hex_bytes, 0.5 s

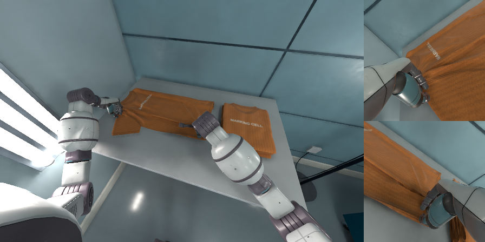R 106 599 429, 0 100 0, 29 0 96, 11, tips 20 43 153, 30 74 155, 5 74 155. L -429 598 589, 0 100 0, -29 0 -96, 10, tips 21 -43 153, 30 -73 155, 6 -73 154. Base. Head 17 49. Camera 623, 0 75 66, 100 0 0

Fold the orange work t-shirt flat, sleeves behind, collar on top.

802800825800800800EAC8008008007F67F57F3800800800800800827800800800EA8800800800800800800800800800800800800800800
